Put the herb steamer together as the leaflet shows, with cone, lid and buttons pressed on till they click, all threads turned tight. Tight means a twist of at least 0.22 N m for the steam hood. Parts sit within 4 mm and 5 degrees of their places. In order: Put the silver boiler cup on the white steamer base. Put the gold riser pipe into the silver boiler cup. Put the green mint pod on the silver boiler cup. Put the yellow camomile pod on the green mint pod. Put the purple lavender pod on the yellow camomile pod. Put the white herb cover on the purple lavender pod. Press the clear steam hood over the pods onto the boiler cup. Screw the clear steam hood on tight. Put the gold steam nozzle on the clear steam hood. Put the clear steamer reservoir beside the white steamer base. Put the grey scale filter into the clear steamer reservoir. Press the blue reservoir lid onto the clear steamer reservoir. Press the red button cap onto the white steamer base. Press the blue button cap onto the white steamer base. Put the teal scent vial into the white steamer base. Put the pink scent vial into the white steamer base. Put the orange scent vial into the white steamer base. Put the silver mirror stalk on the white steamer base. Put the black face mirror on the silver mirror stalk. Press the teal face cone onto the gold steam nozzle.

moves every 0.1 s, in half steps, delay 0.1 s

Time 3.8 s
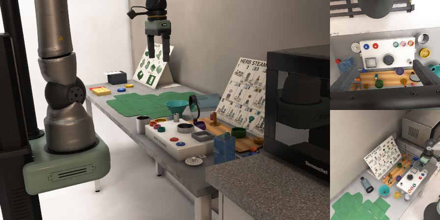C517 R491543546500600500458500591110e422462492

hold
B500504500
B500515500
B500530500
B500543501
B501552501
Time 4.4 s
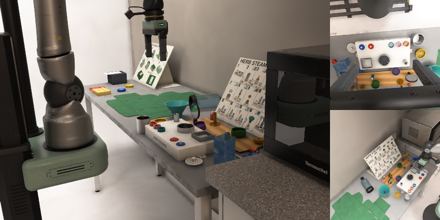C517 R486543556500600500458500591110e417462503

B501557501
B500559501
B500556501
B501549500
B501539500
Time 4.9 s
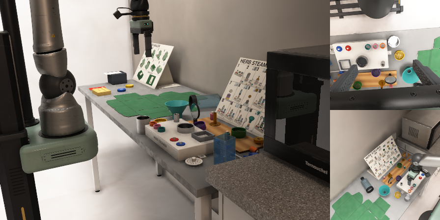C517 R474543585500600500458500591110e405462531

B500526500
B500512500
hold
hold
hold
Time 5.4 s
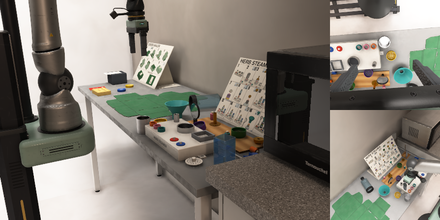C517 R471543591500600500458500591110e402462537

hold
hold
R500524500500504500462
R500552500500510500500
R502576501500518500500
R502588501500526500500
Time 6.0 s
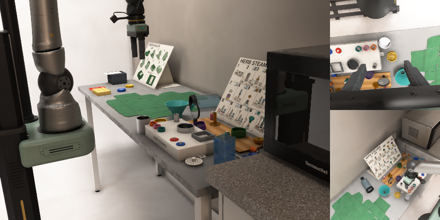C517 R471551591500600500463500593072e404462540

R502590501500532500500
R503588499500534500500
R501584498500534500500
R500582500501534498500
R500584500501534498500
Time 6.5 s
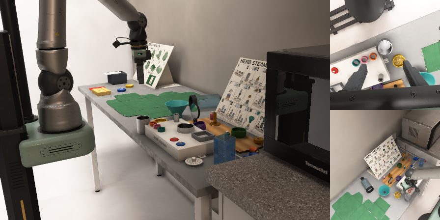C517 R471575591500600500493500600072e414463550

R502586501500534500500
R503588499500532500500
R503588499500528500500
R501574498500520500500
R500552500501512498500
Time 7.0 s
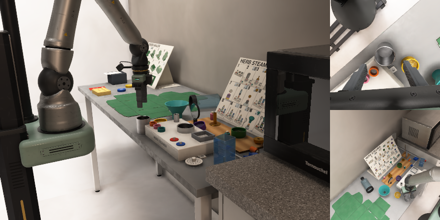C517 R472599591499600499522501597072e428468564

R498526499
R500508500
hold
hold
R498524499
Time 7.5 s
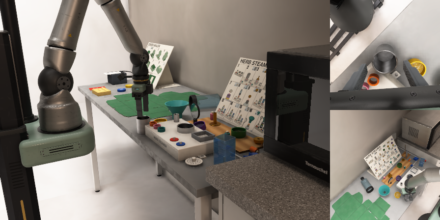C517 R472604591500600500526500597072e430470566

R498546499
R499548502
R500536500
R500520500
R500506500
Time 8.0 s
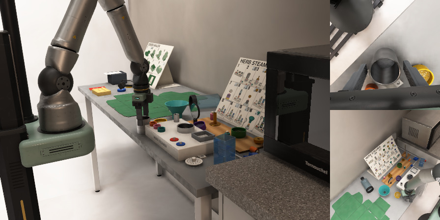C517 R472615591500600500526500597072e438474572

hold
hold
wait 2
R500500500500502500473
hold
hold
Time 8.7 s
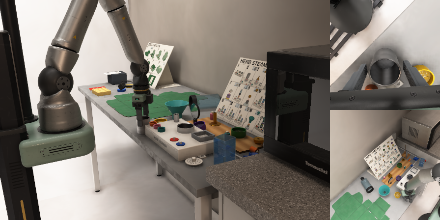C517 R472615591500600500526500596057e438474572

hold
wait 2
R498476499
R495450496
R493438491
R494438487
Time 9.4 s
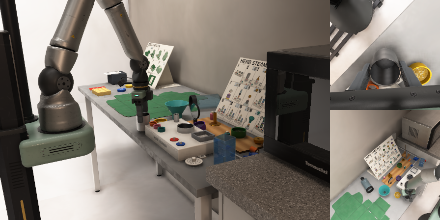C517 R471607590500600500526500596057e430470566

R511448476
R532460467
R557472458
R571482450
R579488447
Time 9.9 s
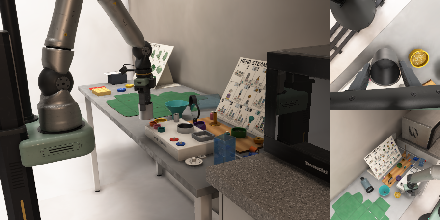C517 R479596582500600500526500596057e428467558

R582492448
R582494448
R582496448
R582498450
R576502452
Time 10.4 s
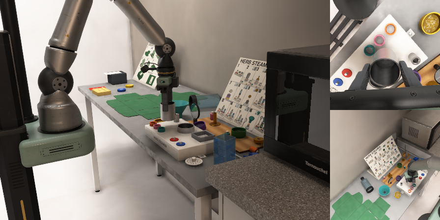C517 R502594567500600500526500596057e441472557

R560508461
R541512473
R520508486
hold
hold
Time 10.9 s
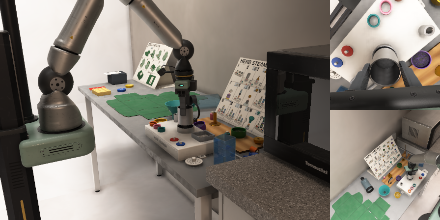C517 R514596559500600500526500596057e448475556

R499500502
hold
R500504500
R499510497
R499516497
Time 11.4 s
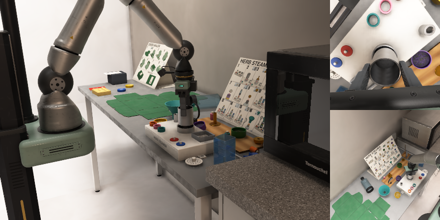C517 R514597559500600500526500596057e449475556

R498520499
R499526502
R500528500
R500518500
R500506500502498501500
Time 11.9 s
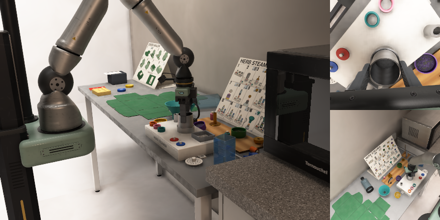C517 R513603559500600500526500596057e452478557

hold
hold
R500500500
hold
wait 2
R500500500500500500510
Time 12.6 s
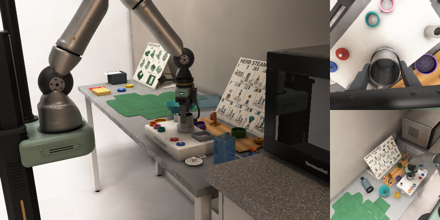C517 R513603559500600500526500597057e453478557

hold
hold
hold
R503476503
R508454507
R519450522
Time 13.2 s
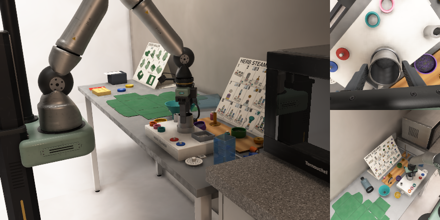C517 R514600560500600500526500597067e450476556

R532460540
R548476559
R558490572
R564502578
R565510581
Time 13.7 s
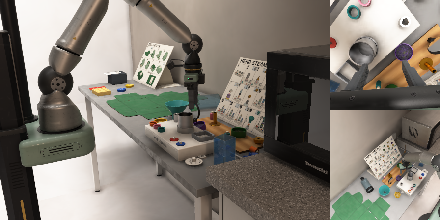C517 R526592574500600500525500597067e455481564

R566514579
R564518578
R561526575
R555534569
R539540549
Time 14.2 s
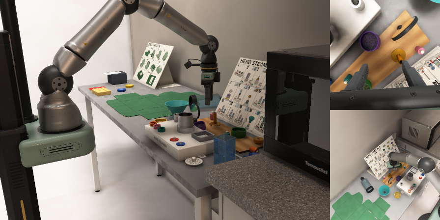C517 R543598596499600500526500597067e468498575

R524540527
R511526511
hold
hold
hold
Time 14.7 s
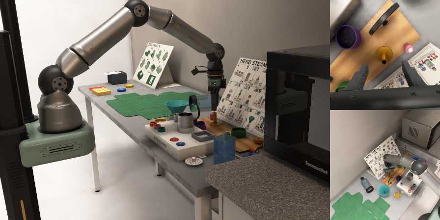C517 R548604601500600500526500597067e472503577

R501520498500500500461
R500540496
R499542497
R498530499
R498516499
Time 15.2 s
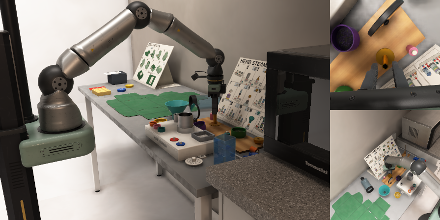C517 R548611601500600500526500597028e474507578

R500506500
hold
hold
R500500500500500500472
hold
hold
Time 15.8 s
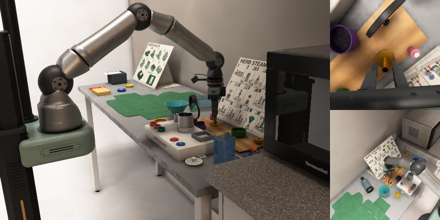C517 R548613601500600500526500597013e474507578

hold
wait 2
R499472497
R496444494
R487426484
R477424472
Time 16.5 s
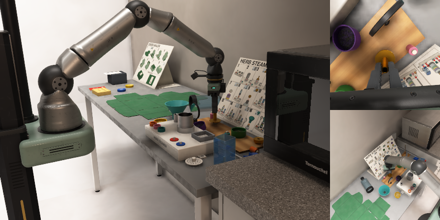C517 R547605600500600500526500597013e470501576

R464430454
R452440441
R443454431
R437464424
R434470421
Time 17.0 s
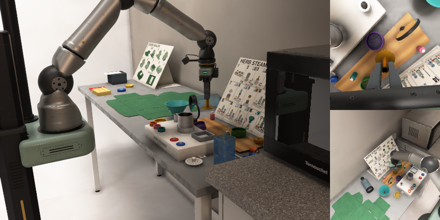C517 R535589584500600500526499597013e457483565

R434474421
R434478421
R440486423
R450500440
R467512459
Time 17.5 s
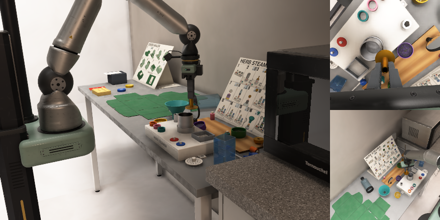C517 R517583563500600501526499597013e443472555

R484512481
R496504494
hold
hold
R498506499
R496510499
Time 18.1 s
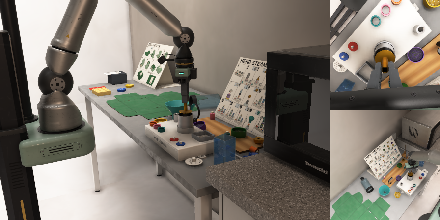C517 R514585559500600500526500597013e442472554

R497514497
R499518497
R500526500
R502532501
R502536501
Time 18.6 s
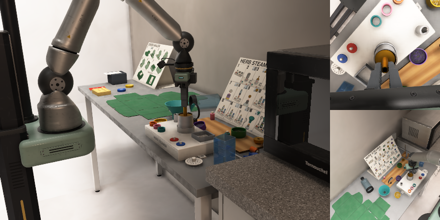C517 R513591559500600500526500597013e446474555

R500536500
R497536501
R499534502
R500528500
R500520500
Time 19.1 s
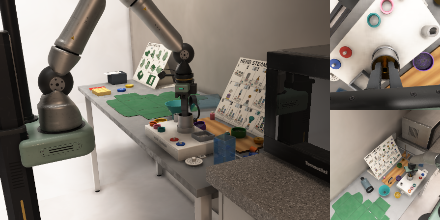C517 R513601559500600500526500597013e451477556

hold
R500502500
hold
hold
R501500498500502500510
hold
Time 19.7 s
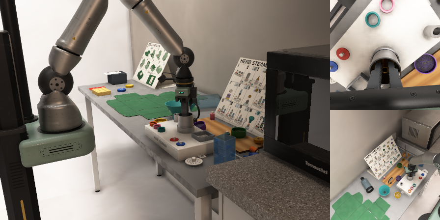C517 R513603559500600500526500597018e452478556

R500500500
hold
R500494500
R500480500
R500470500
R500466500
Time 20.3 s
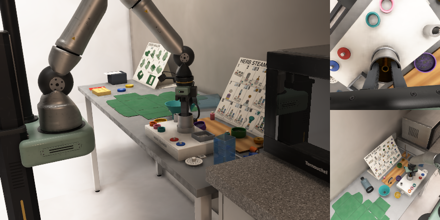C517 R513600559500600500526500596023e450476556

R500474500
hold
R499498502
hold
hold
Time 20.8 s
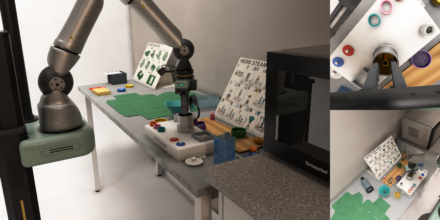C517 R513595559500600500526500596023e448475555

R506486500500500500540
R515476499500500500540
R534486500500500500540
R555506502500500500513
R575522506
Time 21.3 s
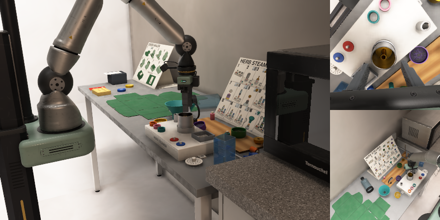C517 R519593559500600500526500596072e451477556

R583530507
R588536506
R588538504
R587538504
R587538504
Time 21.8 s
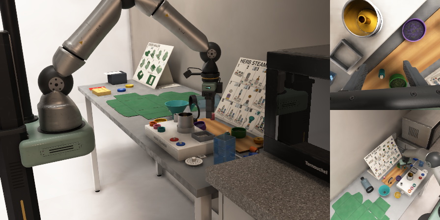C517 R542601561499600500526500596072e470493558

R586536505
R582534504
R567528505
R548522504
R525510501
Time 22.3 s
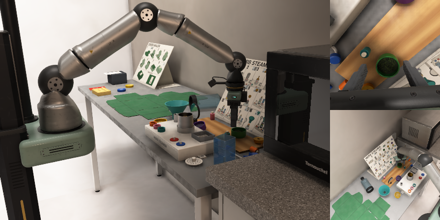C517 R563610562499600500526500596072e484511559

hold
hold
hold
R498522499
R498542499
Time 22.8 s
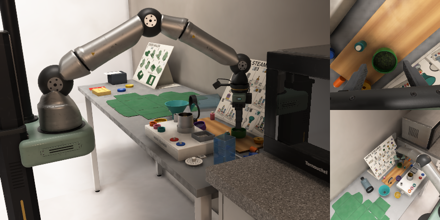C517 R565612562500600500526500596072e485513558

R498546499
R498532499
R498518499
hold
hold
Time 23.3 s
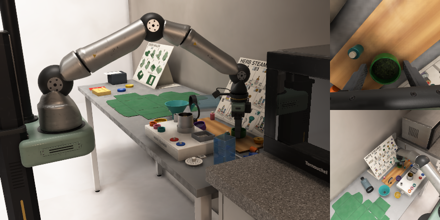C517 R565621562500600500526500596072e486516559

hold
R500500500500500500473
hold
hold
hold
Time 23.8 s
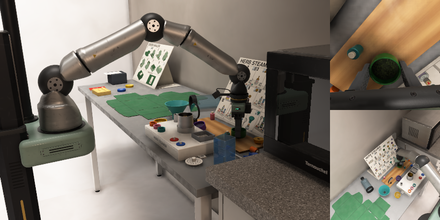C517 R565620562500600500526500596056e486516559

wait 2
R496478499
R488456498
R469438497
R453432495
R441426492
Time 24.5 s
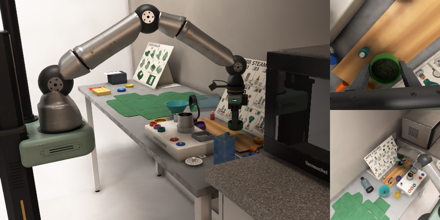C517 R558608561500600500526500597056e480504558

R433426491
R424434492499500502500
R417444493
R412460496
R406476498
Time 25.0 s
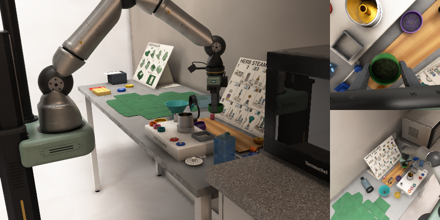C517 R537592559500600500526500597056e461484556

R403492501
R408502501
R422508502
R444508502
R471506502
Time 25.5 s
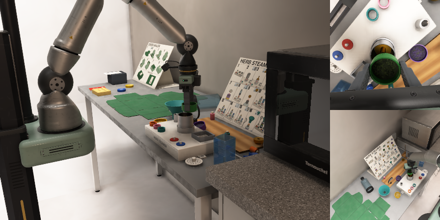C517 R515592559500600500526500596056e446474555

R491502501
hold
hold
R500508500
R501514498
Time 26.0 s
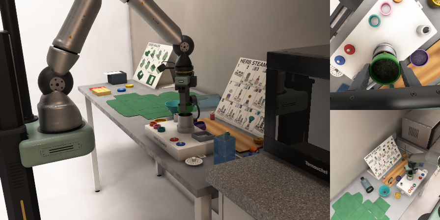C517 R513593559500600500526500597056e446474555

R501518498
R500520500
R500514500
hold
hold
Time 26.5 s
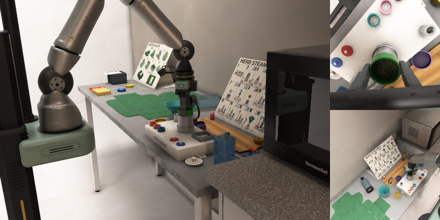C517 R514597559500600500526500597056e449475555

hold
R500502500500500500510
hold
hold
R500500500
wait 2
R498472499500500500505
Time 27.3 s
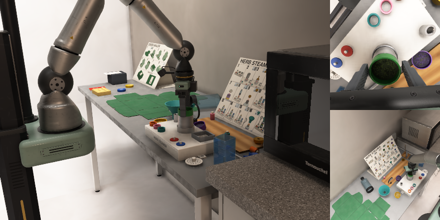C517 R514597559500600500526500597066e449475555

R494446500
R482444502
R473458509
R467482530
R466506555
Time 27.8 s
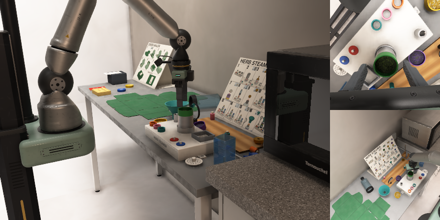C517 R509585561500600500526500596071e438470554

R464526576
R462538586
R461544588
R465546589
R466546588
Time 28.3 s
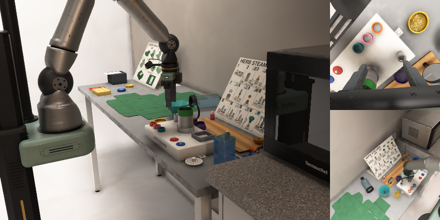C517 R499594583500600500526500597071e439472563

R464548587
R466552583
R470556576
R480554557
R487546534
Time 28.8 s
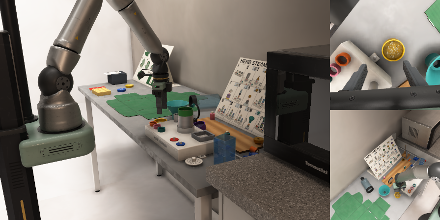C517 R490609605500600500526500597071e443480578

R495526513
R499508504
hold
hold
R500520500
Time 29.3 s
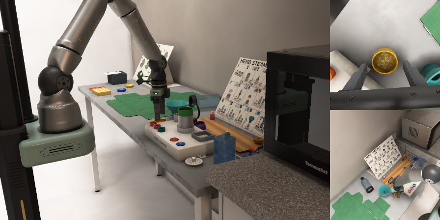C517 R489614608500600500526500597071e445481580

R498542499
R500544500
R499532497
R499516497
hold
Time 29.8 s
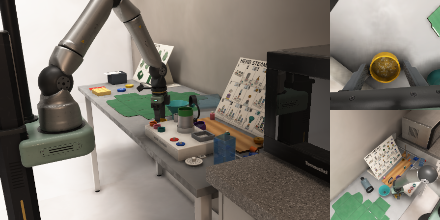C517 R489622608500600500526500597071e449486583

R500500500
hold
R500500500498500499473
hold
hold
hold
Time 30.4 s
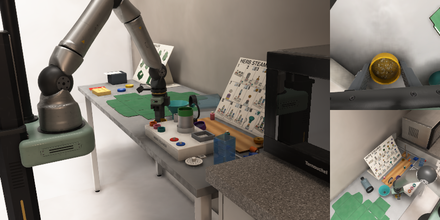C517 R489622608500600499526501597057e449486584

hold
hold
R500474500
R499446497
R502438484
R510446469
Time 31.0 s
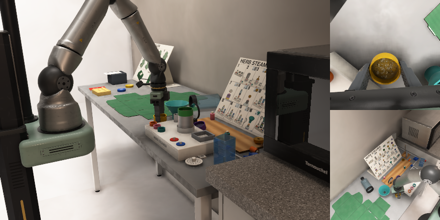C517 R489613606500600500526500597057e444481579

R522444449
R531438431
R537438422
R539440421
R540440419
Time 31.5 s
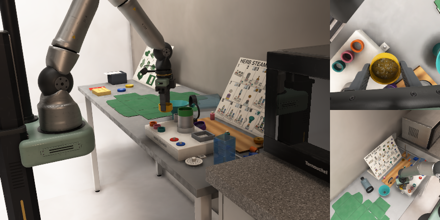C517 R497597588500600500526500597057e439473565

R540442419
R543444418500500500500
R543448418
R542466424
R540486436
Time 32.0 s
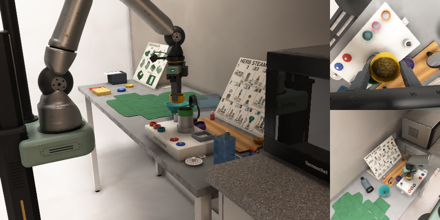C517 R509583565500600500526500597057e437470554

R531514458
R521532478
R512524492
hold
hold
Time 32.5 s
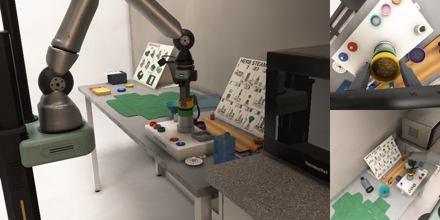C517 R514587559500600500526500597057e443472554

hold
R500504500
R500508500
R500514500
R500518500
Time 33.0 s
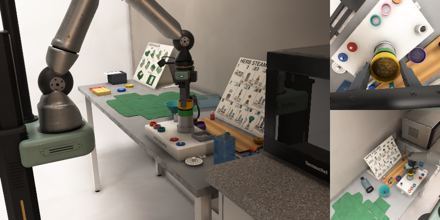C517 R514589559500600500526500597057e444473554

R500514500
hold
hold
R500502500500500500510
hold
